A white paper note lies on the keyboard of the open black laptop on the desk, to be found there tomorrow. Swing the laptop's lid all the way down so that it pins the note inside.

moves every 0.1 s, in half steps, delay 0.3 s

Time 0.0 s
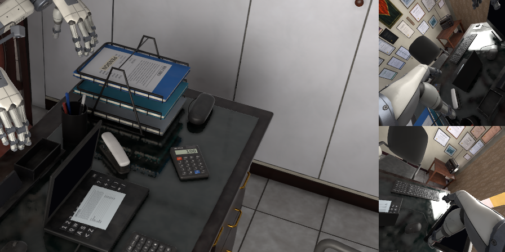C536 R423702514500600500570500428096t515488623i521606624m504606625r487607622l472604602e344681524 L440701608499600500430500571096t515512623i521394624m504394625r487393622l472396602e408697673

hold
L502502500
L510510504500496502500
L522522507498490504500
L534538509496482506500
L544552508496478508500e518546497
L552566504496474510500e522554493
L554578496496472512500e529562485
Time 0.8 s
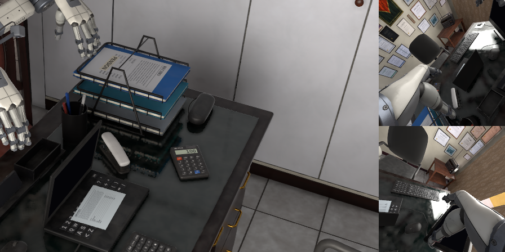C536 R423702514500600500570500428096t515488623i521606624m504606625r487607622l472604602e344681524 L443703609498600499428499569096t515512623i521394624m504394625r487393622l472396602e410699673

L551588482500474512500e531568475
L547594464502476510500e537570463
L538592449504478506500e538566449
L529582433504482502500e536560441
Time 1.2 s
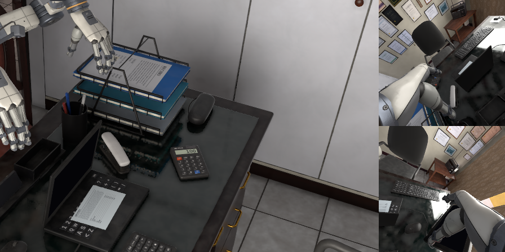C536 R423702514500600500570500428096t515488623i521606624m504606625r487607622l472604602e344681524 L453717609490599495416495554096t515512623i521394624m504394625r487393622l472396602e415711671

L519572421506486498500
L509558414506490492500
L503544414506494488500
L497530420504496488500e520522435
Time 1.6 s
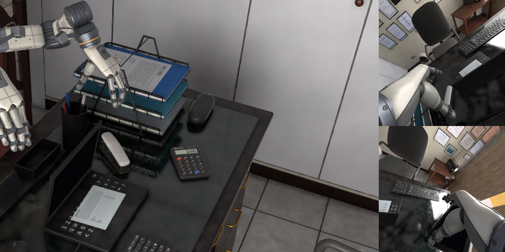C536 R424702514500600500570500428096t515488623i521606624m504606625r487607622l472604602e344681524 L461736599486599496409489540096t515512623i521394624m504394625r487393622l472396602e422725661

L493518430504498488500e514510449
L492508442502500488500
L492504458500500490500
L495502478500500494500
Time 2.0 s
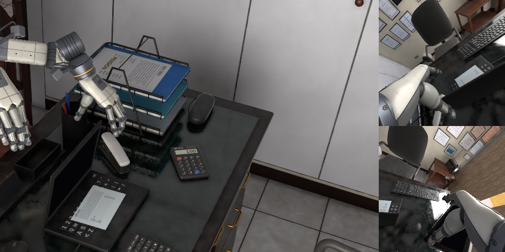C536 R424702514500600500570500428096t515488623i521606624m504606625r487607622l472604602e344681524 L462747580493600499407493535096t515512623i521394624m504394625r487393622l472396602e428733645

hold
hold
L504502500
L516512493
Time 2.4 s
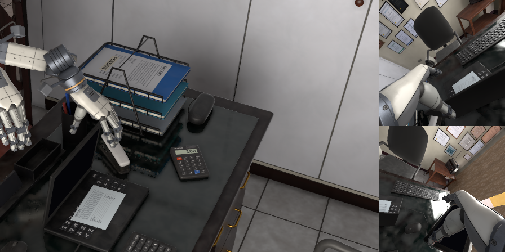C536 R424702514500600500570500428096t515488623i521606624m504606625r487607622l472604602e344681524 L461748571500600500406500535096t515512623i521394624m504394625r487393622l472396602e430734638

L528522487
L530532487
L528536489
L530534489
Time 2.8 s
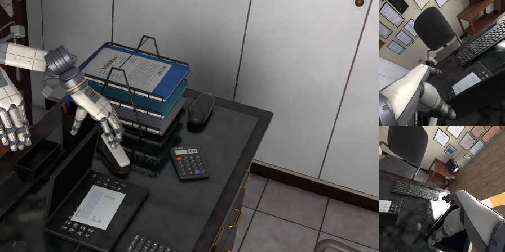C536 R423702514500600500570500428096t515488623i521606624m504606625r487607622l472604602e344681524 L463750570500600500406500535096t515512623i521394624m504394625r487393622l472396602e430735637

L534536487
L545538482t501494502
L555546480t501493503
L567554475498502496500t501492503
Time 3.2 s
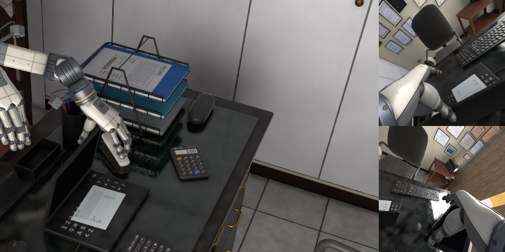C536 R423702515500600500570500428096t515488623i521606624m504606625r487607622l472604602e344681524 L468755568500600500406500535096t515517621i521394624m504394625r487393622l472396602e429737635

L573550473
L571558473495500486500t501491503
L567566475493498476500
L555574480491498472500t501492503
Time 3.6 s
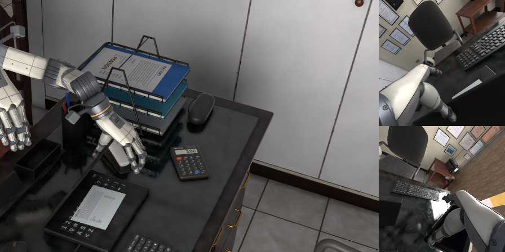C536 R423702514500600500570500428096t515488623i521606624m504606625r487607622l472604602e344681524 L480763563499600500406499535096t515516622i521394624m504394625r487393622l472396602e429738630

L543578484491500474500t501492503
L528566489493500480500t501491503
L518554493496500488500
L510540496496500494500
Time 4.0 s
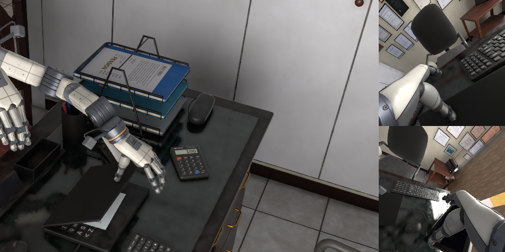C536 R423702514500600500570500428096t515488623i521606624m504606625r487607622l472604602e344681524 L494776558512599496407512535096t515514622i521394624m504394625r487393622l472396602e428743624

L506530498t501492502
L504520500
L504514500t501494502
L502514500
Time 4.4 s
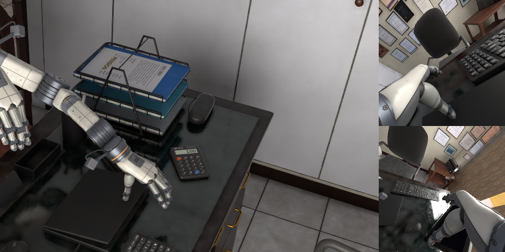C536 R423702514500600500570500428096t515488623i521606624m504606625r487607622l472604602e344681524 L498788556520598492409522535096t515512623i521394624m504394625r487393622l472396602e425748624

L500514500t500498501
L500514500t500499500
L500516500
Lt501500500
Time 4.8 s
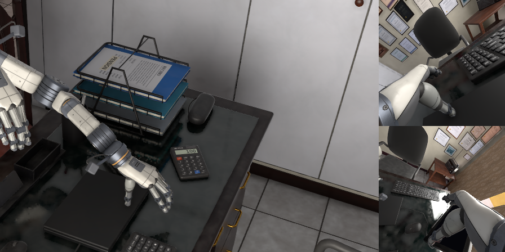C536 R423702514500600500570500428096t515488623i521606624m504606625r487607622l472604602e344681524 L499791556521597491409522534096t516508624i521394624m504394625r487393622l472396602e425749623

Lt500501500
L498514502
Lt500502499
L498516502t501502499
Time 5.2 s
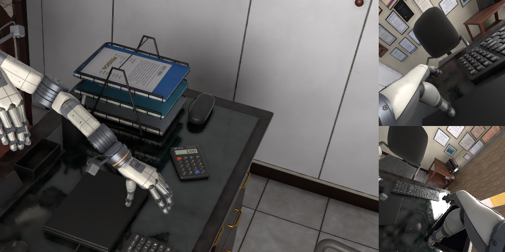C536 R423702514500600500570500428096t515488623i521606624m504606625r487607622l472604602e344681524 L499791556520597491409522534096t515508624i521394624m504394625r487393622l472396602e425749622

L498522502t501503499
Lt501503499
L496500502e502496510
L494472504t501503499
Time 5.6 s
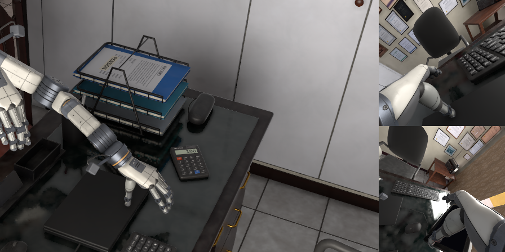C536 R423702514500600500570500428096t515488623i521606624m504606625r487607622l472604602e344681524 L499791556520598491409522534096t515510624i521394624m504394625r487393622l472396602e425749622

L488432506t501503499
L480406509t500501500
L470408511
L464420513
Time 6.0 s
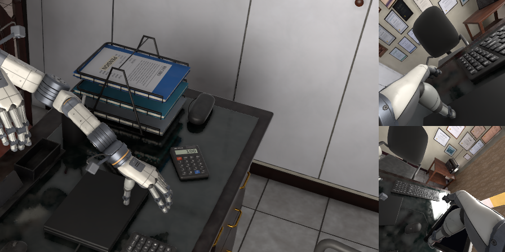C536 R424702514500600500570500428096t515488623i521606624m504606625r487607622l472604602e344681524 L498789556520598492409521535096t515512623i521394624m504394625r487393622l472396602e426748624

L462436513t500499500
L468456513
L482480507
L494496502
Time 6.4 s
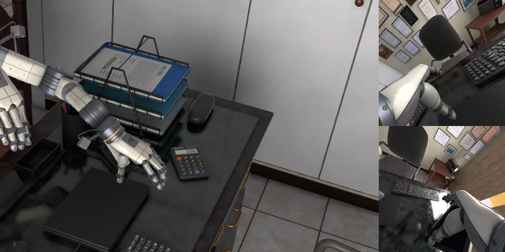C536 R424702514500600500570500428096t515488623i521606624m504606625r487607622l472604602e344681524 L492771558521597491409523534096t515513623i521394624m504394625r487393622l472396602e428743630

hold
L500500500
hold
hold
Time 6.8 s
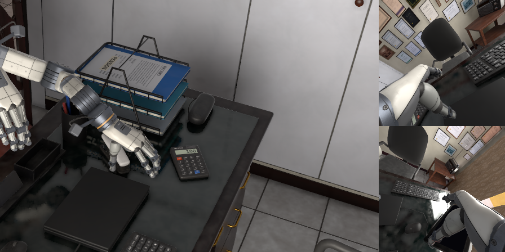C536 R424702514500600500570500428096t515488623i521606624m504606625r487607622l472604602e344681524 L488765560521597491409523534096t515512623i521394624m504394625r487393622l472396602e428742632

hold
hold
hold
hold
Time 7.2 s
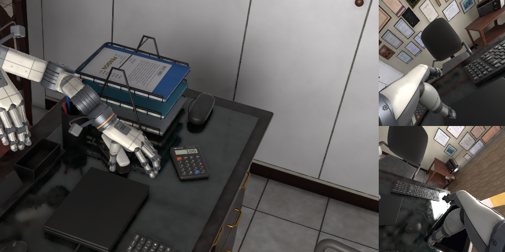C536 R423702514500600500570500428096t515488623i521606624m504606625r487607622l472604602e344681524 L488765560521597491409522534096t515512623i521394624m504394625r487393622l472396602e428742632

hold
hold
hold
hold
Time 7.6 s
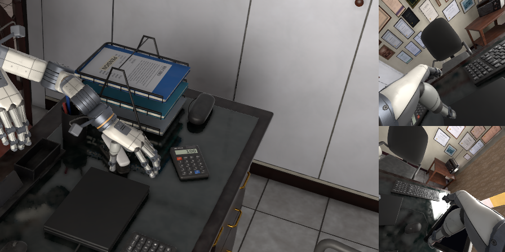C536 R423702514500600500570500428096t515488623i521606624m504606625r487607622l472604602e344681524 L488765560521597491409522534096t515512623i521394624m504394625r487393622l472396602e428742632

done
